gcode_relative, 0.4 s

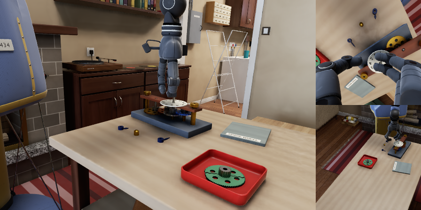R 761 -100 119, 1 0 -100, -30 95 0, 28, tips 0 -26 158, 15 25 160, -15 24 160. Camera 845 -823 278, -15 95 -26, 98 17 4

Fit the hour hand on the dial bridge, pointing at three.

G91 G1 X-38.1 Y-7.8 Z-10.7 A-0.5 B-0.2 C44.6 S28.2
